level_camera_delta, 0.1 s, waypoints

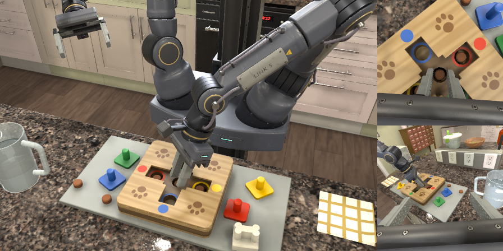R -277 406 831, 33 34 -88, -94 10 -32, 110. L -28 606 551, -31 94 -16, -45 0 89, 25. Camera 662, 0 63 78, 100 1 0

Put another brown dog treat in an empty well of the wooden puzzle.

R499500500500500500500 L495478499500501501505
